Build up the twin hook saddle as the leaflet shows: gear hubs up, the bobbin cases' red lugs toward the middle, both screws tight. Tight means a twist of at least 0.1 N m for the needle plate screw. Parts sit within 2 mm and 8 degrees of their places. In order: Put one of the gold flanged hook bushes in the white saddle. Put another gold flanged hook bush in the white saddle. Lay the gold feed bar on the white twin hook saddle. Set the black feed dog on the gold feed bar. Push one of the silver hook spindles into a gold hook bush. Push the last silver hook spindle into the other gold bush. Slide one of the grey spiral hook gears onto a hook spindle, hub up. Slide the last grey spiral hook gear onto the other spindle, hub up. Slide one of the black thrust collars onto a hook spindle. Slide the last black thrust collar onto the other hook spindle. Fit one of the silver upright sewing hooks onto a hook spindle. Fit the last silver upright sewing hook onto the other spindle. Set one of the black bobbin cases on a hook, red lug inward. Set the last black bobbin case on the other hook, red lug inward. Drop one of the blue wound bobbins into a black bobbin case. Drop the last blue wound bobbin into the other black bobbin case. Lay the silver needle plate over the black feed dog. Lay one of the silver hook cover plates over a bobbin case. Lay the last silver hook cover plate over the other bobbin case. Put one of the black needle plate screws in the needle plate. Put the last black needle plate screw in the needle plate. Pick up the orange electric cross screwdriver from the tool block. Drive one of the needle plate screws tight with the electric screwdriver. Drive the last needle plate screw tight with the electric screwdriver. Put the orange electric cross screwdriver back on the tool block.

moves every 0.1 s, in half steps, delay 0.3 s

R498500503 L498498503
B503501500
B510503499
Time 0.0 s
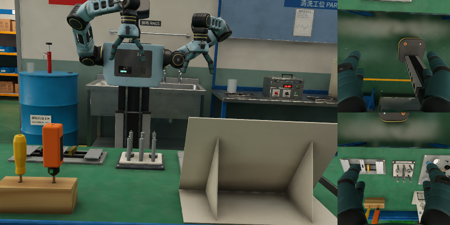C511 R458507576500600500600500507112t519434631i519566631m481566631r481434631e396466619 L534518609500600500400500493112t519566631i519434631m481434631r481566631e566468678

B520506499
R499502494 B530509498
B539511497
B546513497
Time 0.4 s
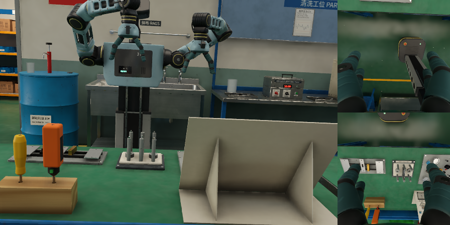C511 R458507574500600500600500507112t519434631i519566631m481566631r481434631e397466618 L534518607500600500400500493112t519566631i519434631m481434631r481566631e567468676

B550514497
B553515496
B553515496
L496498505 B552515496
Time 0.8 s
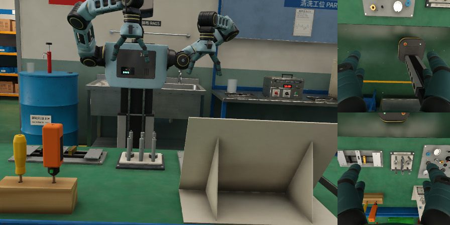C511 R463507556500600500600500506112t519434631i519566631m481566631r481434631e402466603 L540518589500600500400500494112t519566631i519434631m481434631r481566631e572468660

B548513497
B542512497
B534510498
B526507498
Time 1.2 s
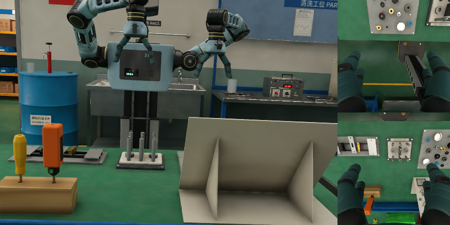C511 R470507534500600500600500505112t519434631i519566631m481566631r481434631e408466582 L546519566500600500400500495112t519566631i519434631m481434631r481566631e579468638

B516504499
hold
hold
hold
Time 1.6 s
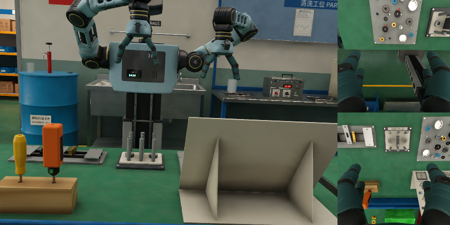C511 R473507520500600500600500504112t519434631i519566631m481566631r481434631e412465566 L550519552500600500400500496112t519566631i519434631m481434631r481566631e585468621

hold
hold
hold
hold
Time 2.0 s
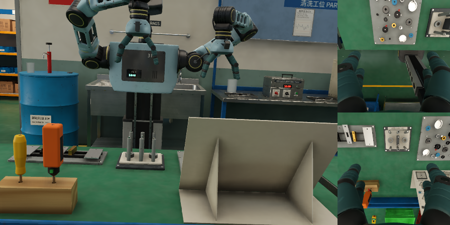C511 R473507522500600500600500504112t519434631i519566631m481566631r481434631e412465566 L550518553500600500400500496112t519566631i519434631m481434631r481566631e585468621

hold
hold
hold
hold
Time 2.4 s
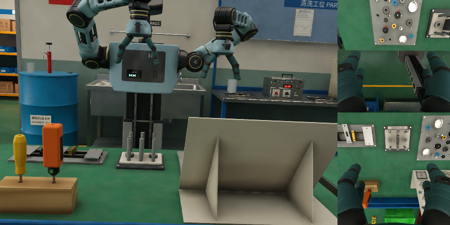C511 R473507521500600500600500504112t519434631i519566631m481566631r481434631e413466566 L550519552500600500400500496112t519566631i519434631m481434631r481566631e585468620

hold
hold
L506498502499498502500
L521498499496492505500
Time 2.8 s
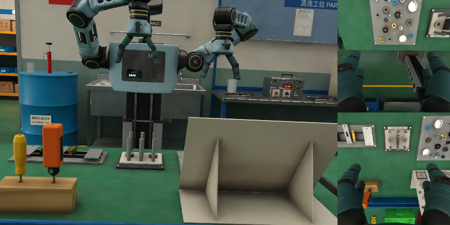C511 R473507521500600500600500504112t519434631i519566631m481566631r481434631e413466566 L550518552500600500400500496112t519566631i519434631m481434631r481566631e585468620

L545500495493484509500e521528519
L569508490490476513500e529544528
L587518490488470519500e537564534
L597536487490468523500
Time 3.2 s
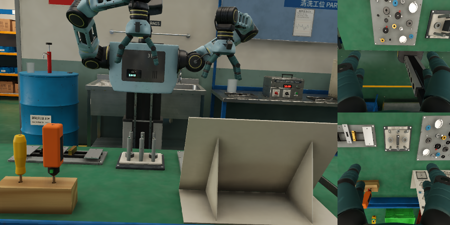C511 R473507521500600500600500504112t519434631i519566631m481566631r481434631e413466566 L553518552497600498400497492112t519566631i519434631m481434631r481566631e587471622

L595556483492468527500e544604522
L581582475495470529500e542622502
L557604463498478529500e535630482
L524622450503488525500e524630453
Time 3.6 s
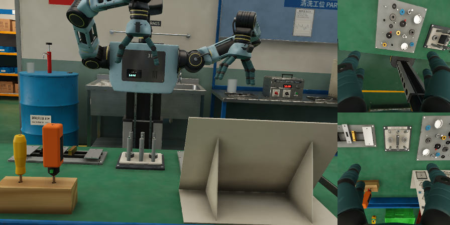C511 R473507521500600500600500504112t519434631i519566631m481566631r481434631e413466566 L566522549487599492404485478112t519566631i519434631m481434631r481566631e591479626

L487630436506498518500e513628426
L451628423510508510500e497624398
L423614416510518500500e482588384
L404594412507526488500e468558370
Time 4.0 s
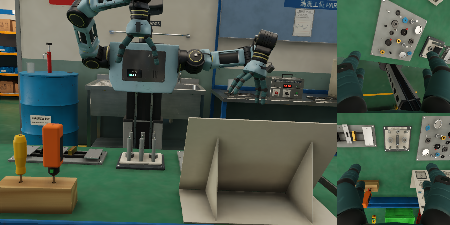C511 R473507521500600500600500504112t519434631i519566631m481566631r481434631e413466566 L575541541470595489411468467112t519566631i519434631m481434631r481566631e598504622

L400570414506532477500e459520371
L408548420502532468500e451502375
L423528429499530463500e450486392
L440514440495526461500e452472409
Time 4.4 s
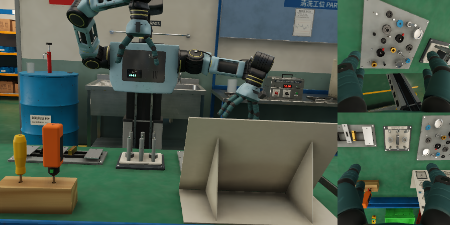C511 R473507521500600500600500504112t519434631i519566631m481566631r481434631e413466566 L564558529470595498408470474112t519566631i519434631m481434631r481566631e596516608

L456504453494522465500e457470428
L472498465495516471500e465474447
L483494476495510481500e476484466
Le488488483
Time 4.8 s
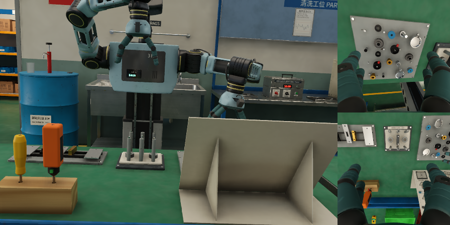C511 R473507521500600500600500504112t519434631i519566631m481566631r481434631e413465566 L552563517488599502401489490112t519566631i519434631m481434631r481566631e588515589

L495496496497502495500
hold
hold
hold
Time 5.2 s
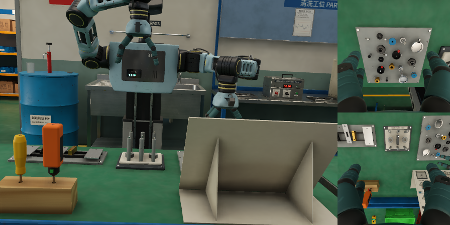C511 R473507521500600500600500504112t519434631i519566631m481566631r481434631e413466566 L550563513499600500400499496112t519566631i519434631m481434631r481566631e584511582

hold
hold
L498498503
L496498505
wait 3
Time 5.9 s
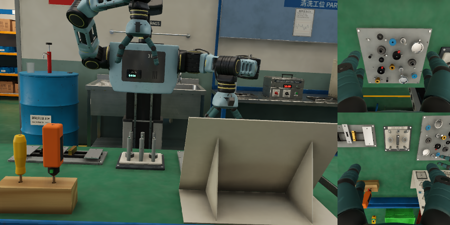C511 R473507521500600500600500504112t519434631i519566631m481566631r481434631e413466566 L550563513500600500400500496112t519566631i519434631m481434631r481566631e584511582

R473512509
R448524515 L498498503
R416540523e407500508
R394552528e389504514
R381560531e381512521
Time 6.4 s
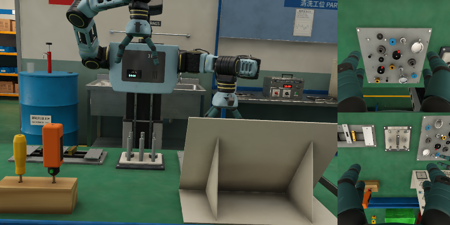C511 R473507521500600500600500504112t519434631i519566631m481566631r481434631e412466566 L550563513500600500400500496112t519566631i519434631m481434631r481566631e584511582

R379562534e382522527
R377562533e387528533
R379562534e391534539 L499498502
R377564533e394540544
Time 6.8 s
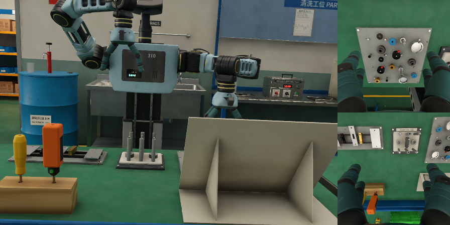C511 R458515524500600499600500504112t519434631i519566631m481566631r481434631e394466569 L550562513500600500400500496112t519566631i519434631m481434631r481566631e584511582

R376564535e399546550
R377562533e404554554
R377562533e410560559
R378562531e415568563
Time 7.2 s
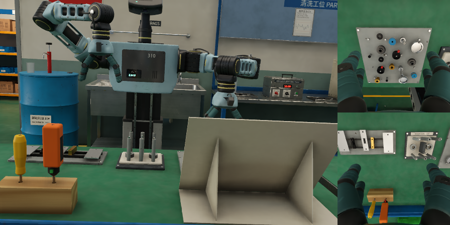C511 R435527530501600499600500504112t519434631i519566631m481566631r481434631e371473577 L550562513500600500400500496112t519566631i519434631m481434631r481566631e584511582

R381562531e424574565
R395554529e436578559
R415544524
R445528515
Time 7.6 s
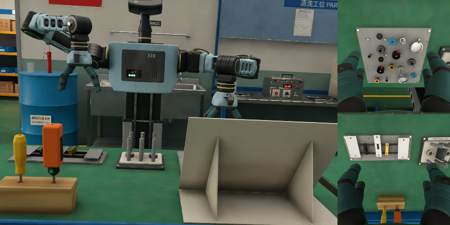C511 R418536534501600500600499504112t519434631i519566631m481566631r481434631e359481585 L549562513500600500400500496112t519566631i519434631m481434631r481566631e584511582

R471514508
hold
hold
hold
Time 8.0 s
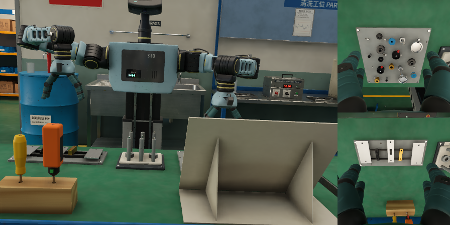C511 R402544538501600500600499504112t519434631i519566631m481566631r481434631e349493595 L549562513500600500400500496112t519566631i519434631m481434631r481566631e584511582

hold
hold
hold
R499498504
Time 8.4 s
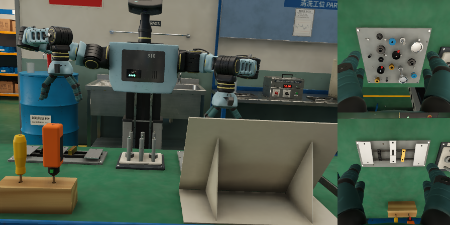C511 R401545538500600500600500504112t519434631i519566631m481566631r481434631e349493595 L549562513500600500400500496112t519566631i519434631m481434631r481566631e584511582

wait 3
L508508519500512500500t500494500i500506500m500506500r500494500
L517520539500526500500t500488500i500512500m500512500r500488500
L531534570500544500500t500488500i500512500m500512500r500488500
L542546592500560500500t500489500i500511500m500511500r500489500
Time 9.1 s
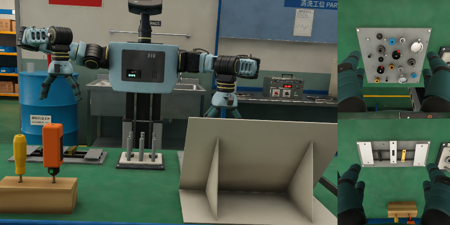C511 R401545539500600500600500504112t519434631i519566631m481566631r481434631e349493595 L550563514500600500400500497112t519565631i519435631m481435631r481565631e584511582

L550556611500572500500t500489500i500511500m500511500r500489500
L555562620502580501500t500489500i500511500m500511500r500489500
L556564626503582500500t500489500i500511500m500511500r500489500
L556566626503584500500t500489500i500511500m500511500r500489500
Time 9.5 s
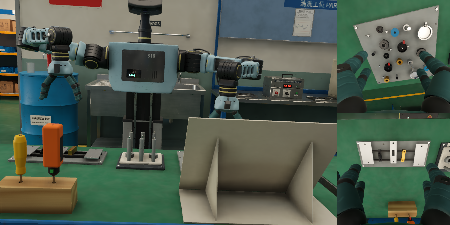C511 R401545539500600500600500504112t519434631i519566631m481566631r481434631e349493595 L554568524500600499402501522088t519552631i519447631m481447631r481553631e589512590

L551562622503580500500t500489500i500511500m500511500r500489500
L549558612502574501500t500489500i500511500m500511500r500489500
L541548593502562501500t500488500i500512500m500512500r500488500
L531536570502546501500t500495500i500511500m500511500r500489500
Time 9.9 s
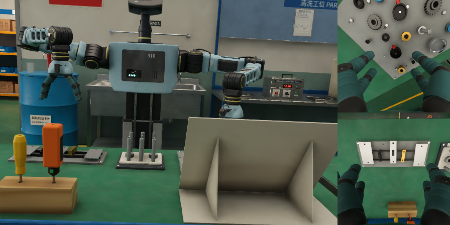C511 R401545539500600500600500504112t519434631i519566631m481566631r481434631e349493595 L564579544500600499423501564062t519538631i519460631m481460631r481540631e597512610

L517522544503528500500t500495500i500506500m500506500r500494500
L508510522t500498499i500502499m500502499r500498499
Lt500492498i500508498m500508498r500492498
Lt500499500i500502500m500502500r500498500
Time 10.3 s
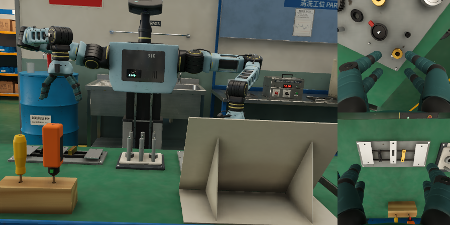C511 R401545539500600500600500504112t519434631i519566631m481566631r481434631e349493595 L570587559500600500450500587038t519527631i519473632m481473632r481527632e598509627

L500500503500500500500i500501500m500501500
hold
hold
L500516503
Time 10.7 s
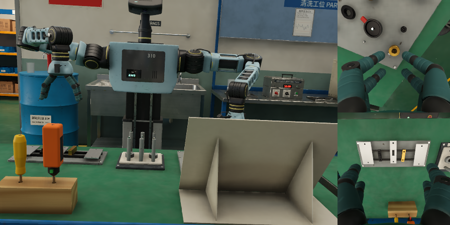C511 R401545539500600500600500504112t519434631i519566631m481566631r481434631e349493595 L571588560500600501452500588030t519522631i519477631m481477631r481523631e598509628

L502532504
L501540506
L501536506
L499524504
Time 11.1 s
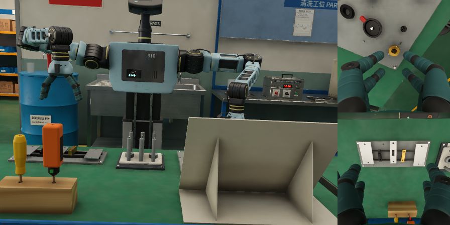C511 R401545539500600500600500504112t519434631i519566631m481566631r481434631e349493595 L571589560500600500452500588033t519524631i519475631m481475631r481525631e598509628

hold
hold
hold
hold
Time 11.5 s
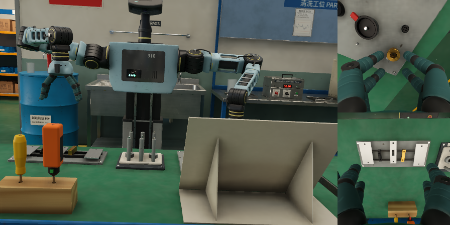C511 R401545539500600500600500504112t519434631i519566631m481566631r481434631e349493595 L571595561500600501452500588033t519524631i519475631m481475631r481525631e598510626

hold
L502498501
L503498500
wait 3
Lt500495500i500505500m500505500r500494500
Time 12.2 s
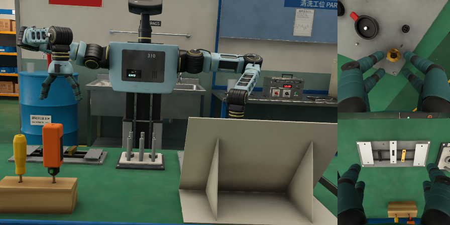C511 R401545539500600500600500504112t519434631i519566631m481566631r481434631e349493595 L571595561500600500452500588033t519524631i519475631m481475631r481525631e598510626

hold
Lt500494500r500494500
Lt500494500i500505500m500505500r500494500
Lt500494500i500505500m500505500r500494500
Lt500499500i500499500r500494500
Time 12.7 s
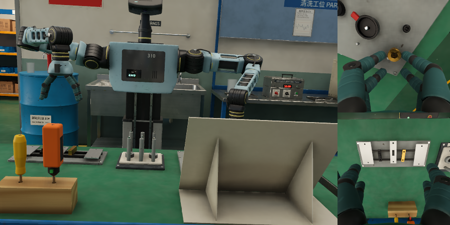C511 R401545539500600500600500504112t519434631i519566631m481566631r481434631e349493595 L571595561500600500452500588025t519520631i519479631m481479631r481520631e598510626

Li500499500m500505500r500494500
Lm500505500r500494499
Lr500494499
Li500501500m500505501r500495500
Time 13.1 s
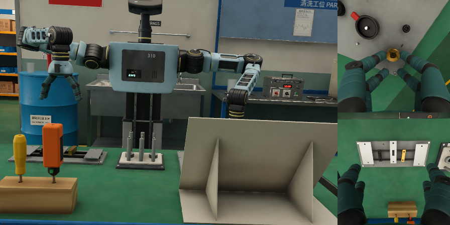C511 R401545539500600500600500504112t519434631i519566631m481566631r481434631e349493595 L571595561500600500452500588022t519518632i519480631m481484631r481514631e598510626

Lm500505500r500495500
Lm500505500r500496500
Lm500506500
Lt500496499i500505499m500503499r500497499
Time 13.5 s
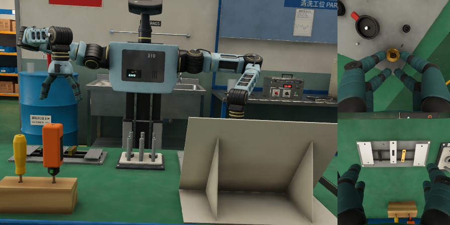C511 R401545539500600500600500504112t519434631i519566631m481566631r481434631e349493595 L571595561500600500452500588023t519518632i519479631m481489631r481508631e598510626

Lt500493497i500510497m500508496r500493496
Lt500490496i500514495m500512493r500488493
Li500514495r500488494
L499490502i500515495
L499480502
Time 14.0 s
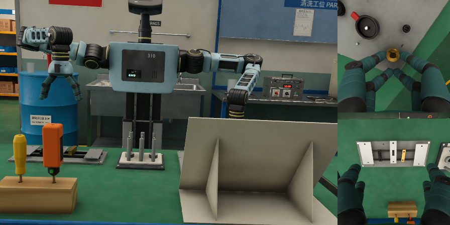C511 R401545539500600500600500504112t519434631i519566631m481566631r481434631e349493595 L571595561500600500452500588020t519516631i519480631m481493631r481505631e598510626

L499468502
L499460502
L500468503
L500480503
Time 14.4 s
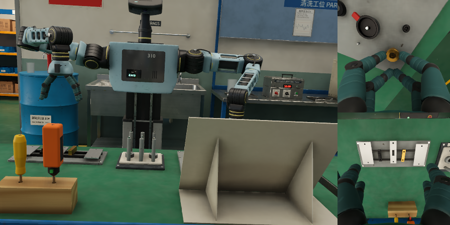C511 R401545539500600500600500504112t519434631i519566631m481566631r481434631e349493595 L571594561500600500452500588019t519516630i519481631m481493630r481505630e598510626

hold
hold
hold
L488482499
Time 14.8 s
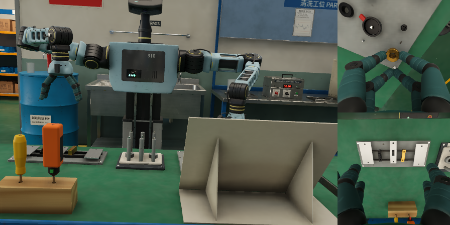C511 R401545539500600500600500504112t519434631i519566631m481566631r481434631e349493595 L571588561500600500452500588019t519516630i519481631m481493630r481505630e598509628

L472466493
L436454480
L401454470
L373454461
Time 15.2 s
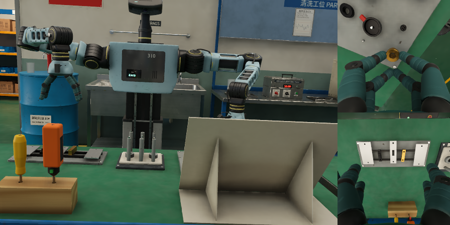C511 R401545539500600500600500504112t519434631i519566631m481566631r481434631e349493595 L571587561500600500452500588019t519516630i519481631m481493630r481505630e598509628

L358454457500502500500e486524382
L352454455e471520365
L349454455
L351454456
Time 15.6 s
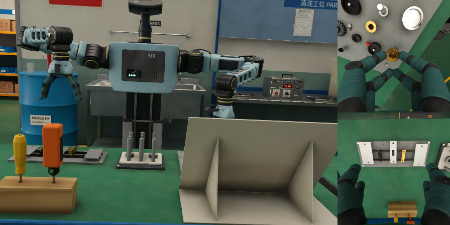C511 R401545539500600500600500504112t519434631i519566631m481566631r481434631e349493595 L552579554500600500452500588019t519516630i519481631m481493630r481505630e597512614

L351454456
L349454455
L349456455499502502500
L354462459
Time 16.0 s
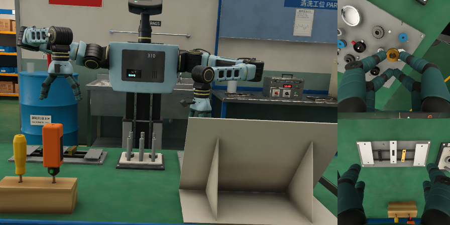C511 R401545539500600500600500504112t519434631i519566631m481566631r481434631e349493595 L527571546501600501452500588019t519516630i519481631m481493630r481505630e589515591

L364472462e392492405
L394490470
L426506480
L462512490
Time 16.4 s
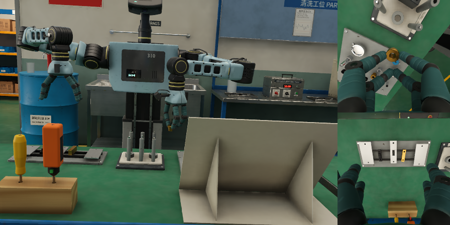C511 R401545539500600500600500504112t519434631i519566631m481566631r481434631e349493595 L503565539501600501453500588019t519516630i519481631m481493630r481505630e572515571

hold
hold
hold
hold
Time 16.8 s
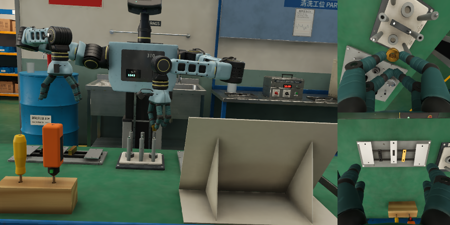C511 R401545539500600500600500504112t519434631i519566631m481566631r481434631e349493595 L493566536501600501453500588019t519516630i519481631m481493630r481505630e564514565

hold
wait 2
L503500502t500493498i500515494
hold
hold
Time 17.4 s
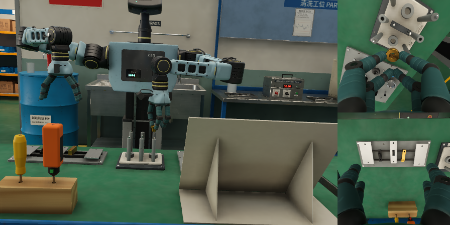C511 R401545539500600500600500504112t519434631i519566631m481566631r481434631e349493595 L493566536500600500453500588019t519516630i519481631m481493630r481505630e564515565

hold
L503514502
L505532504
L505552504
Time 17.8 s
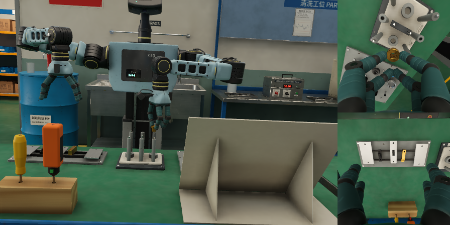C511 R401545539500600500600500504112t519434631i519566631m481566631r481434631e349493595 L494566536500600500453500588019t519516631i519482631m481493630r481505630e564515565

L503562502
L502568501
L500570503
L500568503
